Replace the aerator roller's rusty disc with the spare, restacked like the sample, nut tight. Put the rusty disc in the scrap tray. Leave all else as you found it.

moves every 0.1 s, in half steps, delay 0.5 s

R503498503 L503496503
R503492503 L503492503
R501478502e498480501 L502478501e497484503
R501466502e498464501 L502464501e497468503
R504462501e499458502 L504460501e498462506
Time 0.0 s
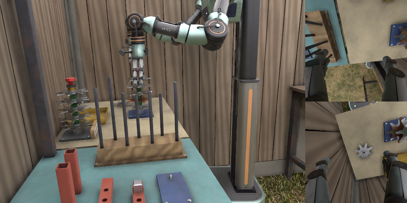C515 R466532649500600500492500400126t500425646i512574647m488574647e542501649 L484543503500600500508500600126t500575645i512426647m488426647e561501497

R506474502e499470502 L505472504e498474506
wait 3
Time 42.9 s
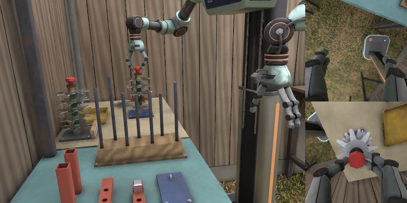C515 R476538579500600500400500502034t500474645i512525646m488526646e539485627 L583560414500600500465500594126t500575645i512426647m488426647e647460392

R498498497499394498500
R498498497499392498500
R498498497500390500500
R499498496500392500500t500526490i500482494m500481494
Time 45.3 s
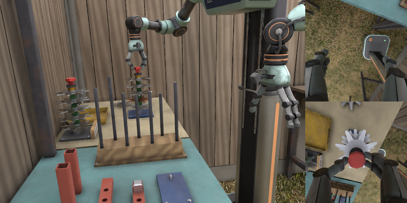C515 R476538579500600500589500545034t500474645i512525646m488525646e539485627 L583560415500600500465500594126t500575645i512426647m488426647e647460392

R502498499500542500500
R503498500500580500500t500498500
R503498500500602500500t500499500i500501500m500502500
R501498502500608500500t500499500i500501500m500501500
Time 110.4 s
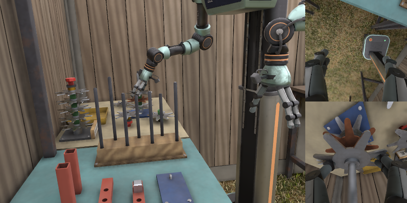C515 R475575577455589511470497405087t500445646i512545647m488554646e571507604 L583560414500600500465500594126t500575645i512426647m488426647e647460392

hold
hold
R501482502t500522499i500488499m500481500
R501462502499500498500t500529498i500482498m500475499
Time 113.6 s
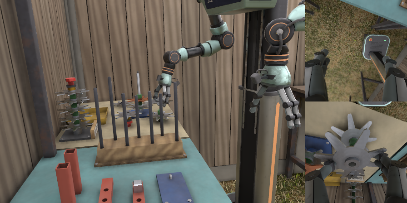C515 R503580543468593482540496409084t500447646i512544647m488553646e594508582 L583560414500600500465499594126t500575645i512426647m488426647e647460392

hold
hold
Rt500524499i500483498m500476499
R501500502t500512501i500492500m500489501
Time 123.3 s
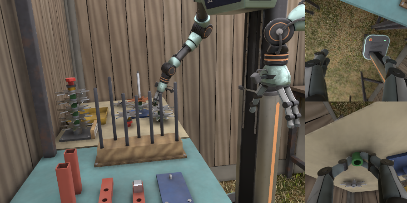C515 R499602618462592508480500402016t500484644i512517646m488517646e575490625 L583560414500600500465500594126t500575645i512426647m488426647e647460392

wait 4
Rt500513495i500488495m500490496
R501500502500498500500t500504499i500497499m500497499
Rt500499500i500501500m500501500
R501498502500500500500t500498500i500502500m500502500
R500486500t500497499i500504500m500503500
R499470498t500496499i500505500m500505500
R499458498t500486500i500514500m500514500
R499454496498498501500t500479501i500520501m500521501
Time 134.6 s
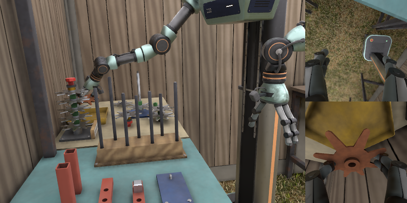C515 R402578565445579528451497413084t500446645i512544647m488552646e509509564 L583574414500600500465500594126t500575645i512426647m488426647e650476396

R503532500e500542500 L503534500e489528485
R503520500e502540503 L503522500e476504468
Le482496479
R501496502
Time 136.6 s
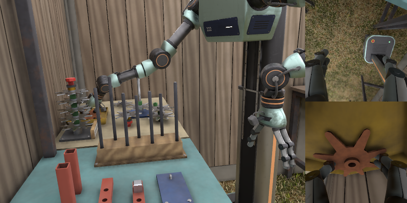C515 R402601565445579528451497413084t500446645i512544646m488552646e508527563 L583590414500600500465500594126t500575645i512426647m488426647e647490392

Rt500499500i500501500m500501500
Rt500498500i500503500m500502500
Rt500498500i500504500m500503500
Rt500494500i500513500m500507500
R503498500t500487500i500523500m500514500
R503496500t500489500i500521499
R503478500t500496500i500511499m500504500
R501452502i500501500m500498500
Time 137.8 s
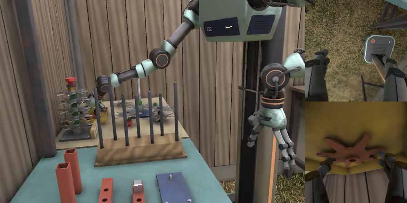C515 R402600564445579528451497413116t500432645i512565647m488567646e508526563 L583590414500600500465500594126t500575645i512426647m488426647e647490392

R503466500
R501488502 L501498502
hold
hold
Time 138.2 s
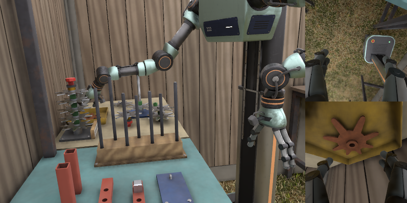C515 R402586565445579528451497413114t500434645i512565646m488565647e511530566 L583590414500600500465500594126t500575645i512426647m488426647e647490392

Le496498495
R501508502e499512498 L503508500e496508495
R501526502e499526498 L501526502e499526498
R501540502e499540498 L501538502e501542502
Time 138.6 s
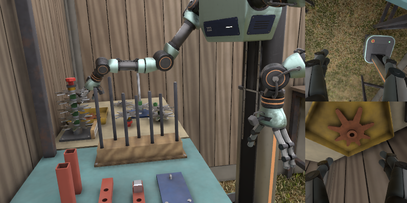C515 R403577564446579528451497413113t500434645i512564646m488565647e512530567 L583590414500600500465500594126t500575645i512426647m488426647e647490392

R500542500e500544500 L501542502e501546502
R500532500e500536500 L501534502e498534497
R501518502e500522500 L501518502e498520497
hold
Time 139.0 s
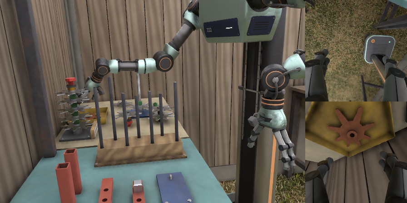C515 R402579565445579528451497413113t500434645i512564646m488565647e512531567 L583592414500600500465500594126t500575645i512426647m488426647e647491392

L503498500
hold
hold
R502478499499498498500
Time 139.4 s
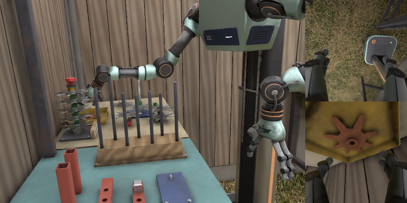C515 R402587564445579528451497413113t500434645i512564646m488565647e512539567 L583599414500600500465500594126t500575645i512426647m488426647e647499392

R500454497499498496500
R501424502499496486500
R505408511500492473500
R514402529499488461500
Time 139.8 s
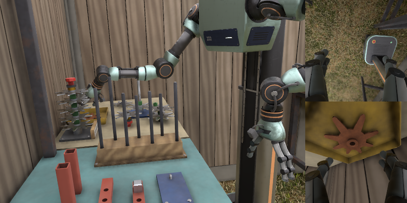C515 R402587565445579528451497413113t500434645i512564646m488565647e512540567 L583600414500600500465500594126t500575645i512426647m488426647e647500392

R522412551499486451500
R533440575497484448500
R541464597495482452500
R546492605493484460500
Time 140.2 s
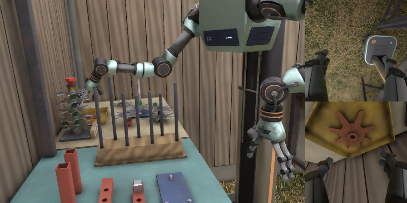C515 R402576564450583526453500412113t500434645i512564646m488565647e509538568 L583600414500600500465500594126t500575645i512426647m488426647e647500392

R548508604490486470500
R549522598491486477500
R549532598490486483500
R549542595490486490500
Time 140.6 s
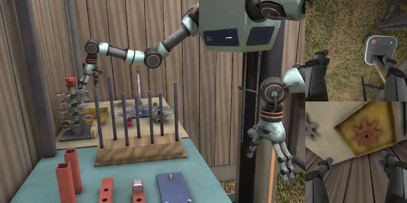C515 R408561576479595521466513407113t500434645i512564646m488565647e498526574 L583600414500600501465499594126t500575645i512426647m488426647e647500392

R549546591491486494500
R549552588490486497500
R550558585490484500500
R550564582491484501500
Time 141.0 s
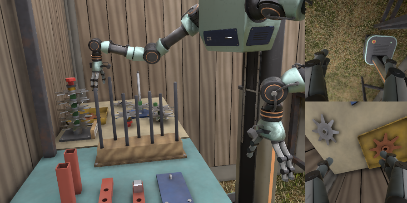C515 R419564598497599514480513403113t500434645i512564646m488565647e498521589 L583600414500600500465500594126t500575645i512426647m488426647e647500392

R548566576491484501500
R544568567493484500500
R540566555496486501500
R531552539499490498500
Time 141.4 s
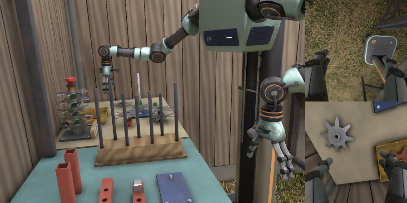C515 R429575617500600506490506401113t500434645i512564646m488565647e507521605 L583600415500600500465500594126t500575645i512426647m488426647e647500392

R522534526500494497500
R510516510
hold
hold
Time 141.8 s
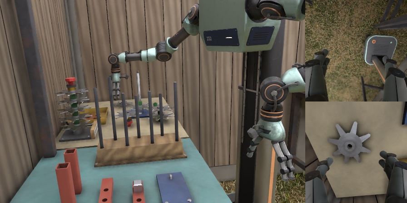C515 R438590632499600500502500400113t500434645i512564646m488565647e516521616 L583600415500600500465500594126t500575645i512426647m488426647e647500392

hold
hold
R504506492500498500500
R505514484
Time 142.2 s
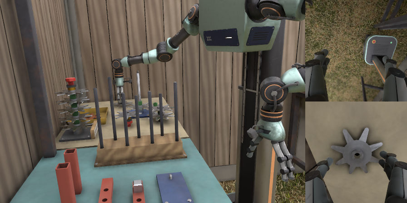C515 R442596637500600500506500400113t500434645i512564646m488565647e517521616 L583600414500600500465500594126t500575645i512426647m488426647e647500392

R505522484
R505524489
R502524493
R502516499
R502508499
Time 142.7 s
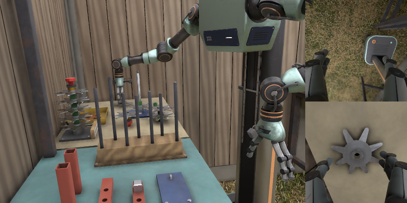C515 R442597636500600500506500400113t500434645i512564646m488565647e517522616 L583600415500600500465500594126t500575645i512426647m488426647e647500392

hold
hold
hold
hold
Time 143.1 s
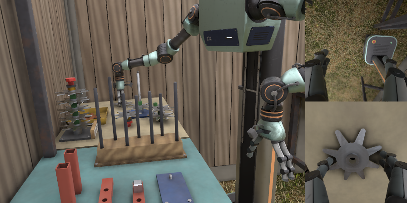C515 R443601634501600500507500400113t500434645i512564646m488565647e517524614 L583600414500600500465500594126t500575645i512426647m488426647e647500392

R503500500
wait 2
R502500499t500508500i500491500m500491500
Rt500512500i500487500m500487500
Ri500487500
Rt500508500i500487500m500487500
Rt500495501i500499501m500498501
Rt500502502i500495501m500494501
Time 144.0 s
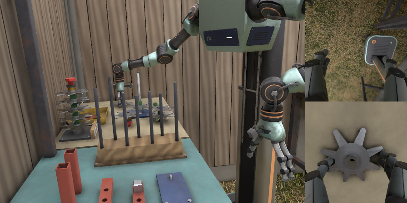C515 R442603633500600500507500400113t500434645i512564646m488565646e517524613 L583600414500600500465500594126t500575645i512426647m488426647e647500392

Rt500512502i500490501m500489501
Rt500520501i500485500m500484500
Ri500485500
Rt500522499i500480499m500481499
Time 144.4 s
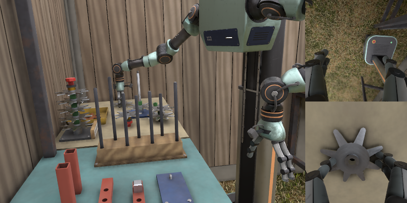C515 R442603633500600500507500400094t500443645i512554646m488555646e516524613 L583600414500600500465500594126t500575645i512426647m488426647e647500392

Rm500481499
hold
R502494503i500480499
R502488503
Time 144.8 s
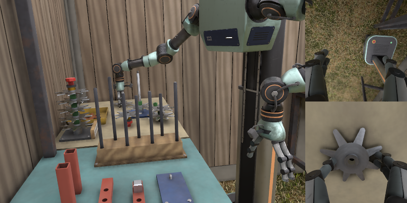C515 R442603633500600500507500400089t500445647i512550647m488551647e516524613 L583600414500600500465500594126t500575645i512426647m488426647e647500392

R501488502
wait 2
R502492499
hold
R502488499e501494502 L502492499e500494500
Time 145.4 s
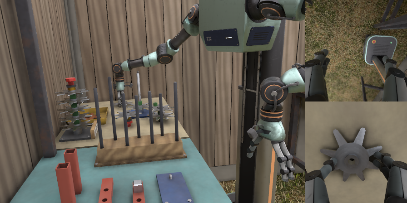C515 R443603633501600500507500400087t500445646i512549647m488549646e517524614 L583600414500600500465500594126t500575645i512426647m488426647e647500392

R503478500e500482500 L502480499e500482500
R503464500e500468500 L503468500e500468500
R502450499e502460503 L504458499e490450490
R502440499e505456506 L504448499e465418466
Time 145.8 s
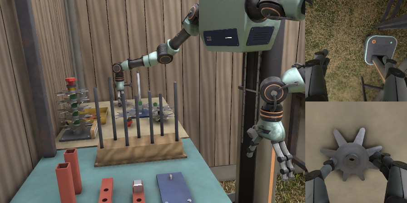C515 R443602633501600500507500400087t500445646i512549647m488549646e517524614 L583600415500600500465500594126t500575645i512426647m488426647e647500392

R503446500e504456505 L503450498e473428473
R502450499e501456502 L502452499e482438486
R502452499e500456500 L502456499e495452496
R503456500e499460498 L504460499e506466505
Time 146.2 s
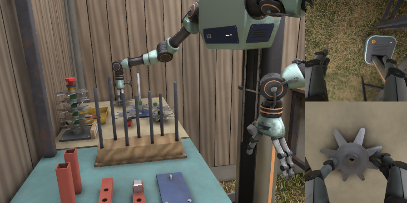C515 R442598633501600500507500400087t500445646i512549647m488549646e517521615 L583596415500600500465500594126t500575645i512426647m488426647e647496392

R503456500e500460500 L504460499e506466505
R503454500e500458500 L504458499e499456498
R502452499e500458500 L502456499e495454496
R502456499e500460500 L502458499e498456497
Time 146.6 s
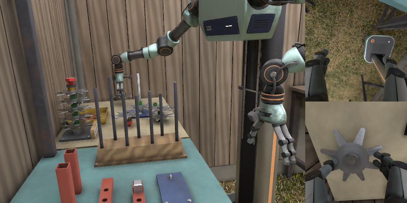C515 R442587633501600500507500400087t500445646i512549647m488549646e518511616 L583586415500600500465500594126t500575645i512426647m488426647e642481387

R502456499e500460500 L502458499e501460502
R503456500e500458500 L504458499e501460502
R504456499e500460500 L504460499e510468507
R504454499e500458500 L504458499e504462502
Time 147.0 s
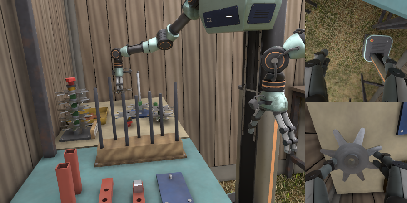C515 R442579633500600500507500400087t500445646i512549647m488549646e518502616 L583577415500600500465500594126t500575645i512426647m488426647e642473387

R502456499e499460498 L503462498e515474514
R502464499e495460494 L503470498e537502537
R502480499e497476492 L502484499e532512534
Le511504512
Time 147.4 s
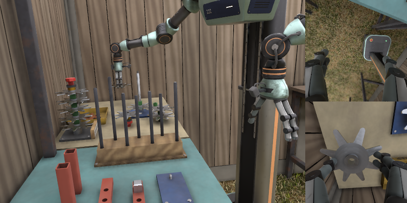C515 R442570633500600500507500400087t500445646i512549647m488549646e518494615 L583568415500600500465500594126t500575645i512426647m488426647e641464387

hold
L502498499
R502494499
hold
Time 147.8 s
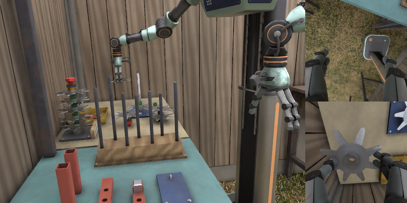C515 R442562633501600500507500400087t500445646i512549647m488549646e517485615 L583561414500600500465500594126t500575645i512426647m488426647e646459390

R510498497
R522506494
R539518489501500502500
R557528483
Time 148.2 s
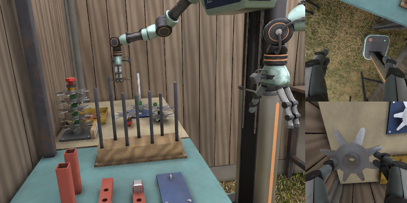C515 R442562633501600500507500400087t500445646i512549647m488549646e517484614 L583560414500600500465500594126t500575645i512426647m488426647e647460392

R577536476
R590542471501502502500
R596544469501506502500
R595548468498510501500
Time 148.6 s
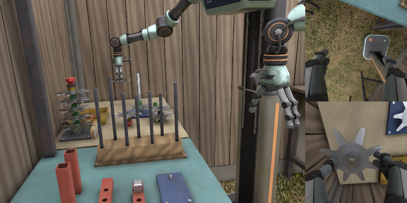C515 R444563633501600500507500400087t500445646i512549647m488549646e519485616 L583560414500600500465500594126t500575645i512426647m488426647e647460392

R594548466497512500500
R588546468499510498500
R588544471499508498500
R580538474499508498500
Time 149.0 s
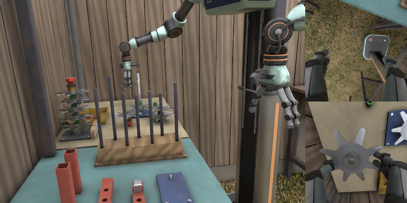C515 R459571628500600501506501400087t500445646i512549647m488549646e534486624 L583560415500600500465500594126t500575645i512426647m488426647e647459391

R570532477
R559528479500504500500
R550526484500504500500
R538524487500504500500
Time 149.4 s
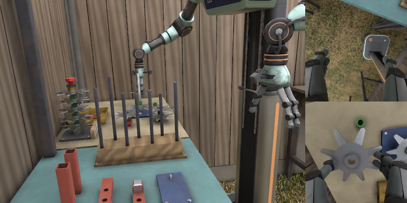C515 R478582621500600501499501400087t500445646i512549647m488549646e548485629 L583560414500600500465500594126t500575645i512426647m488426647e647460392

R524522492
R512520496
R503514500
hold
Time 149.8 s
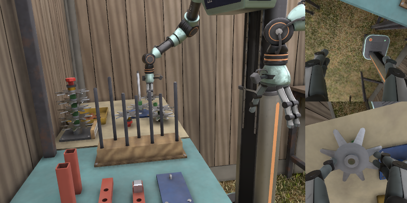C515 R493590616500600500494500400087t500445646i512549647m488549646e557487629 L583560414500600500465500594126t500575645i512426647m488426647e647460392

hold
hold
R502500499t500511500i500491500m500491500
R502502499t500499500i500500501m500500501
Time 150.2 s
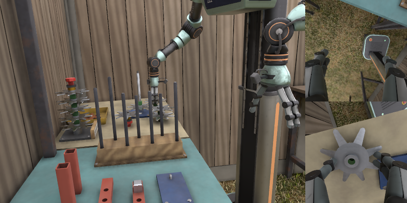C515 R499596615500600500493500400087t500445646i512549647m488549646e561490627 L583560414500600500465500594126t500575645i512426647m488426647e647460392

Rt500499500i500502500m500502500
Rt500498500i500503500m500503500
Rt500497500i500503500m500503500
Rt500494500i500509500m500509500
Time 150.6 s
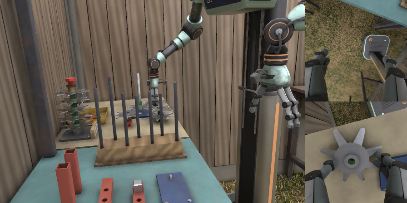C515 R499597615500600500493500400087t500445646i512549647m488549646e561491626 L583560414500600500465500594126t500575645i512426647m488426647e647460392

Rt500488499i500516499m500516499
Rt500492499i500513499m500513499
R501500502500500510500t500497500i500507500m500507500
R503500500500500520500i500501500m500501500
